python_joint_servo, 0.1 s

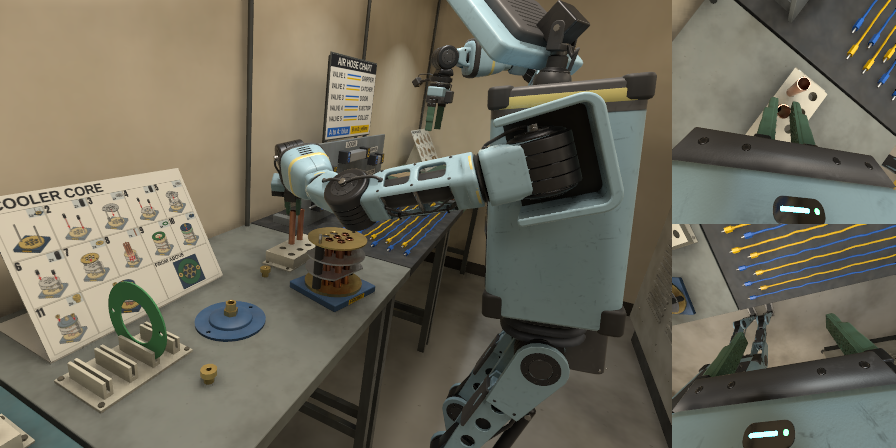R joints 4 128 21 114 129 -85 31, 339 -369 405, 0 0 -100, 0 -100 0, 110. L joints 75 6 -53 55 64 -74 -29, 625 8 142, 21 -45 -87, -91 -42 0, 18. Torso joints 508. Base. Camera 26 965 493, 41 -86 -32, -89 -45 9
right.servo_j([0.065, 2.232, 0.365, 1.982, 2.255, -1.491, 0.547])
right.gripper.move(0.110)
left.servo_j([1.313, 0.111, -0.929, 0.958, 1.123, -1.295, -0.511])
left.gripper.move(0.018)
torso.move(0.508)
base.move(0.000, 0.000, 0.000)

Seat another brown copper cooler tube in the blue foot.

left.servo_j([1.354, 0.117, -0.912, 0.990, 1.133, -1.350, -0.479])
left.gripper.move(0.009)
